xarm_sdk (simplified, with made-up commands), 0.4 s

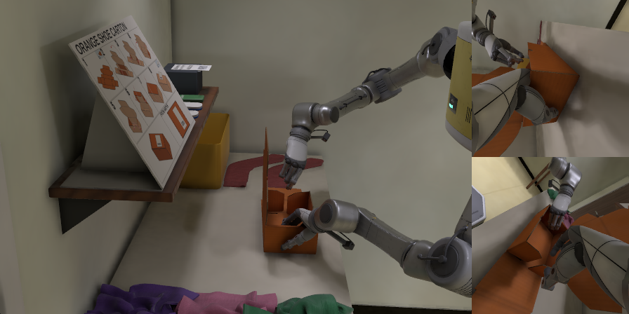R 520 -265 109, 34 -2 -94, 5 100 0, 16, tips 16 28 122, 18 74 124, 7 47 80, -11 43 71. L 540 -43 32, 66 -13 -74, 9 99 -10, 4, tips 16 -36 134, 23 -56 135, 6 -57 135, -12 -57 131. Base. Camera 673 1338 803, 0 -94 -35, -100 -1 1
right.set_servo_cartesian([520.4, -264.6, 108.8, 179.8, 20.2, 176.8])
right.set_gripper_position(135)
right.move_thumb(16.0, 27.9, 121.8)
right.move_index(17.6, 73.7, 123.6)
right.move_middle(6.6, 47.2, 80.0)
right.move_ring(-10.8, 43.2, 70.9)
left.set_servo_cartesian([539.8, -42.5, 31.8, -172.4, 41.5, -179.9])
left.set_gripper_position(31)
left.move_thumb(16.3, -36.4, 133.9)
left.move_index(22.5, -56.3, 135.0)
left.move_middle(5.8, -56.6, 134.6)
left.move_ring(-11.9, -56.8, 130.7)
base.move(0.0, 0.0, 0.0)

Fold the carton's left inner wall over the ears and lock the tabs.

right.set_servo_cartesian([520.3, -264.5, 108.7, 179.8, 20.2, 176.8])
right.set_gripper_position(133)
right.move_thumb(16.5, 28.0, 121.8)
right.move_index(17.3, 73.8, 123.3)
right.move_middle(6.5, 47.3, 79.8)
left.set_servo_cartesian([540.7, -23.1, 32.2, -172.2, 41.6, -179.7])
left.set_gripper_position(0)
left.move_thumb(15.3, -63.4, 122.9)
left.move_index(21.4, -41.1, 128.0)
left.move_middle(6.0, -49.6, 131.0)
left.move_ring(-11.5, -52.8, 129.1)
base.move(0.0, 0.1, 0.0)
